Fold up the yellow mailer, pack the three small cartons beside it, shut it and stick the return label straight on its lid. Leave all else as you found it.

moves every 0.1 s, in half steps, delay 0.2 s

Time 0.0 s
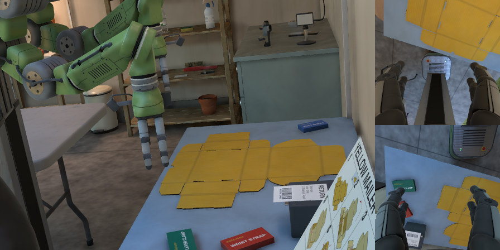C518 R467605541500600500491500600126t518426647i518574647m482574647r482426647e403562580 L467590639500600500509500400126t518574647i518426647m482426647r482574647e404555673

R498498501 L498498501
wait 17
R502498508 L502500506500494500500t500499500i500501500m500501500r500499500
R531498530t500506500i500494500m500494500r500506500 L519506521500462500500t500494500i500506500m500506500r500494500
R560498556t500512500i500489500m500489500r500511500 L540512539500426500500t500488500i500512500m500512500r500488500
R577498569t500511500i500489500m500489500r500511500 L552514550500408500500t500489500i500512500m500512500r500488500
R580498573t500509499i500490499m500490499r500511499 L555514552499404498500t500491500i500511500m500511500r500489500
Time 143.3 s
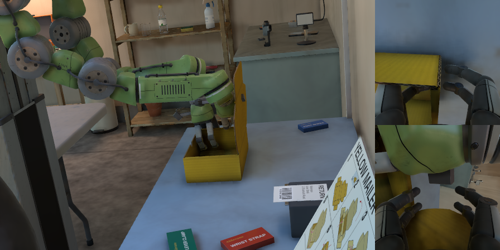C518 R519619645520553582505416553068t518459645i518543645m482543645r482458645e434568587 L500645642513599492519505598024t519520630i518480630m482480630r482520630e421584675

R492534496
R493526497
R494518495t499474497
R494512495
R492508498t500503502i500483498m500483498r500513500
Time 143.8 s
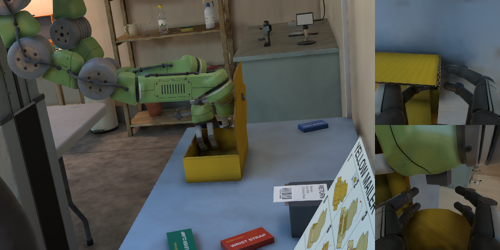C518 R519618646519553582505416553073t518454645i518543645m482543645r482453645e433568587 L500645642513599492519505598024t519520630i518480630m482480630r482520630e421584675

R491504501t501528499i500464491m500464491r500544492
R494498502t501544493i500450480m500450480r500563480
R499478503t500536491i500466485m500466486r500546483
R495474503t500484501i500532507m500532508r500473506
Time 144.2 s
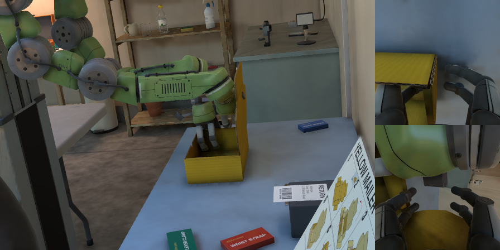C518 R519618645518554582506416553039t518464646i518520641m482520641r482473642e432569587 L501646641513599492519505598024t519520630i518480630m482480630r482520630e421584675

R496478501i500542513m500538511
R497490499i500540510m500535508
Ri500517502
Ri500507501
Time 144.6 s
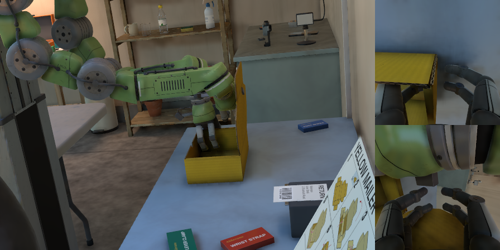C518 R519613646519553583505415553061t518459646i518536644m482537645r482462645e431568587 L500645642513599492519505598024t519520630i518480630m482480630r482520630e421584675

hold
hold
hold
hold
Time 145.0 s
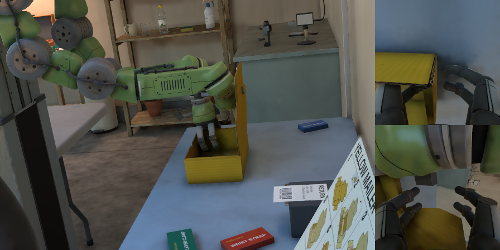C518 R519613646519553583506415553069t518457645i518543645m482542645r482458645e431568587 L501646642513599492519505598024t519520630i518480630m482480630r482520630e421584675

R489502474489500502500t500503496i500498496m500498496r500502496
R480506446480500506500t500507492i500492489m500492489r500508489
R476508434474500508500t500511487i500488486m500489486r500512486
R474508433474498508500t500510489i500489489m500489490r500511490
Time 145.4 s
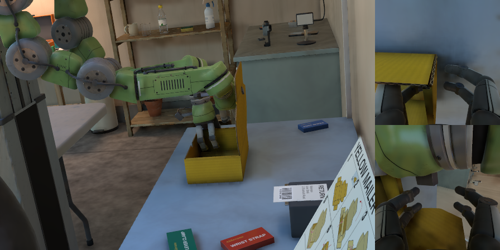C518 R518614642518557580507418557066t518459643i518541643m482540643r482459643e430568586 L501646642513599492519505598024t519520630i518480630m482480630r482520630e421584675

R474508433472498509500t500507493i500490495m500490495r500510495
R475508435474500511500i500491499m500490499r500509499 L500494500
R476508434475500510500t500503500i500495500m500494500r500505500 L501468497498500508500e522496493
R475512435474498508500t500505500i500495500m500495500r500505500 L503438493499500516500e540490487
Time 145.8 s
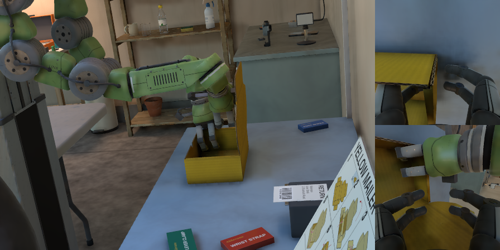C518 R512616626513573567512432572038t518471631i518525631m482525631r482475631e427566583 L501645642513599492519505598024t519520630i518480630m482480630r482520630e421584675

R473514436473498506500t500506500 L505422487496498519500
R471514437473500506500t500504499i500497499m500497499r500503499 L508426480493498522500
R470516438475500505500t500509496i500488494m500487494r500512494 L514442464480500516500
R470516438475500505500t500503500i500499500m500499500r500501500 L519460450469500511500
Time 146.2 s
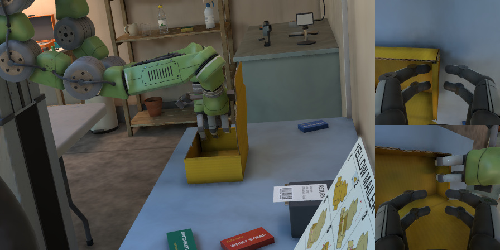C518 R507620612509585552514447583028t518477631i518521631m482520631r482479631e424565582 L501632639501599489517510598024t519520630i518480630m482480630r482520630e429580672

R470518438475500505500t500504499i500492497m500493497r500508497 L511480463476500507500
R471516440473500504500t500498502i500505503m500506503r500495503
R469516441473498504500 L499498498
R470518443476500504500 L498500501
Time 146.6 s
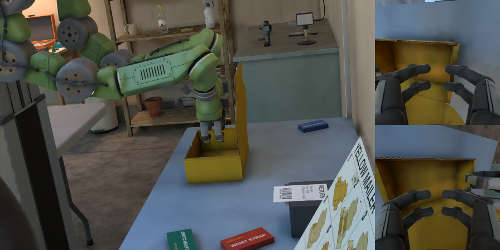C518 R501623599507593537516463591017t518482629i518514628m482514628r482486628e419566581 L504626631495597475516526595024t519520630i518480630m482480630r482520630e434578671

R480524463483500504500r500497501 L498510501
R493528486 L497522499
R498530501 L497526499
R499526503 L498526501
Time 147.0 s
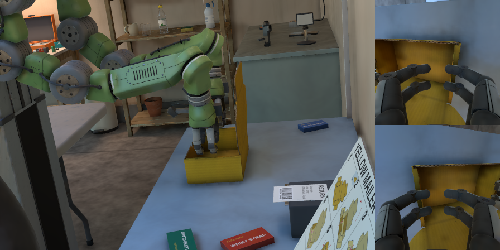C518 R497627591505597526516474595024t518480630i518519631m482519631r482481631e417567581 L504628631496597475516526595024t519520630i518480630m482480630r482520630e434578671

R498528501 L498528501
R497534502 L497536499t500502503r500502502
R498534504t500497504 L497536499t500503504r500503503
R499528506r500496503 L498528497t500505505r500505504
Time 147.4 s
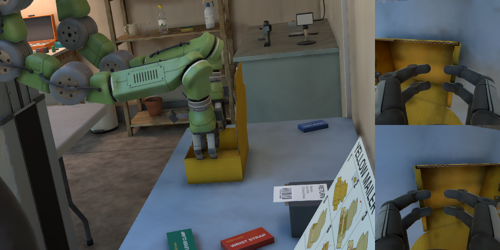C518 R497630590505597524516475596021t518483627i518520631m482520631r482483628e418568581 L504630632497597475517525595021t519517627i518480630m482480630r482517628e435578671

R499500506t500495506r500495504 L498500497t500506507r500506505
R499472506 L498472497t500507507r500507505
R499468503t500496504r500496503 L497470499t500505505r500505504
Rt500499500r500499500 L497478502t500501500r500501500
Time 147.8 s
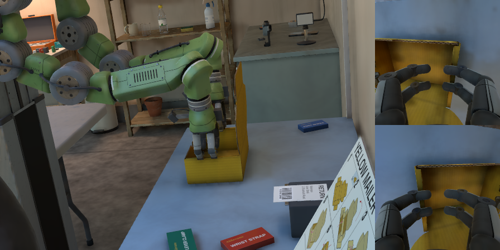C518 R497629591504597524516476596023t518480631i518520631m482520631r482480631e418567581 L504629631496597476517524596024t518520631i518480630m482480630r482520631e435578671

Rt500501498r500501499 Lt500498498r500498498
Rt500502498 Lt500497497
hold
R500500500r500501499
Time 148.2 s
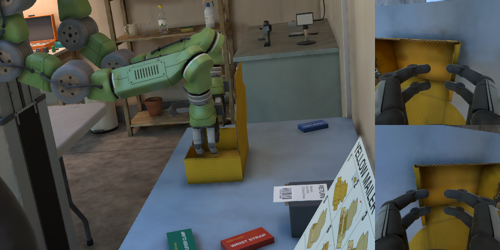C518 R497625591504597525516474595025t518479631i518520631m482520631r482479631e417566581 L504625632496597475516526595025t519521632i518480630m482480630r482521631e434577671

Lr500499500
hold
R498498494502498499500 L495498496502500496500
R499494460504488495500 L491496477512498482500
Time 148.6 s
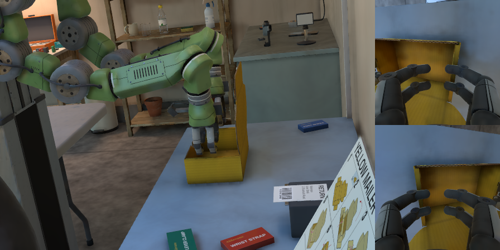C518 R497626591504597525516474595024t518480631i518520631m482520631r482480631e417566581 L504626631495597475516526595024t519520631i518480630m482480630r482520631e434577671

R503490423504476492500 L487498456522498468500
R507488401505470489500 L484502448528496459500
R506490396507470488500 L487512453526496460500
R508490398507470488500 L491540462516498474500
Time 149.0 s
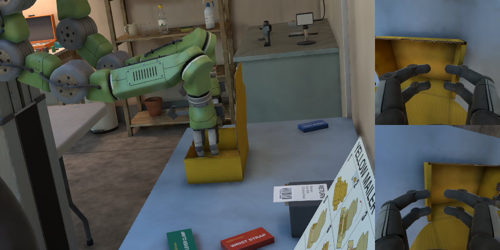C518 R498624580505596528504471596024t518480631i518520631m482520631r482480630e420566576 L503626626511598485518513597024t519520631i518480630m482480630r482520631e428580669

R513488402505470489500 L497566471
R527484409504472488500 L501582480
R545482421505472487500 L501582487
R567494452513470484500 L500564493
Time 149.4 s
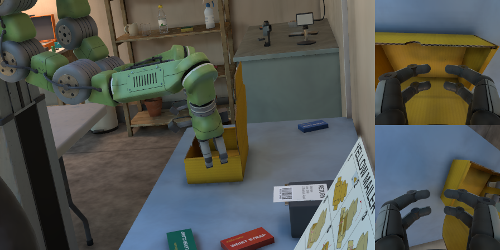C518 R501622559506594535481467592024t518480631i518520631m482520631r482480630e427563566 L502635618525597496518500598024t519520631i518480630m482480630r482520631e425583667

R581508491521472481500 L499542498
R574512534516480484500 L497530502
R550506563508490490500 L497526502500500500500
R490504560503502498500 L496526505i500499502
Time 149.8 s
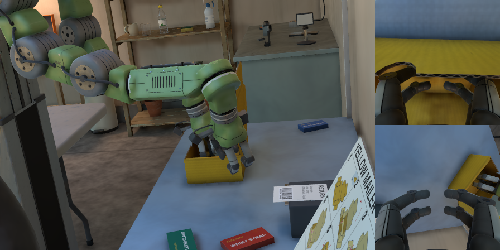C518 R517622553508587548457459581024t518480631i518520631m482520631r482480630e443556557 L503647616526597495518500598023t519520629i518481629m482480630r482520631e426584667

R439504542503512505500 L495524506i500501501m500503499r500497498
R425504539502520511500 Lt500496501i500505500m500508497r500492496
R441502548500526514500m500503500 Lt500493499i500509497m500512494r500488494
R458498558502530518500 Li500509498m500510496
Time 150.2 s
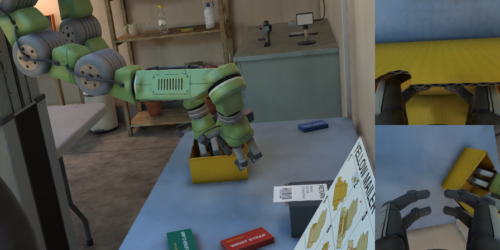C518 R511623561509586550461457581024t518480631i518520631m482518630r482480630e434562563 L504647616526597496518500598022t518520628i518482628m482481630r482519630e426583666

R472496565505536521500m500503500 Lt500496501i500504500m500503499r500497499
R487494570505540521500 Lt500500504i500498503m500497502r500503502
R499492569504544519500m500502501 L493518505t500502504i500495504m500494503r500506503
R514492566505546518500 Lt500503505i500494505m500494503r500506503
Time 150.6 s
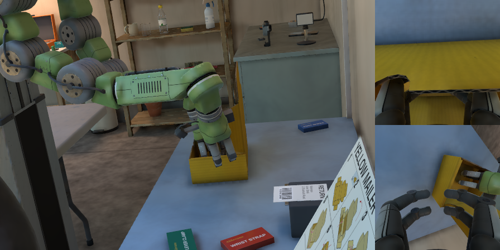C518 R503622572510586549486452587024t518480631i518520631m482520630r482480630e425564570 L503648616525597496518500598009t518514625i518490625m482491626r482509626e426584666

R527496561505548518500m500502501 Lt500504505m500495502r500505502
R544500550506544515500 Lt500505505i500493505r500504502
R552502537506538513500 Lm500497501
R537500518505522507500 Li500492505r500502501
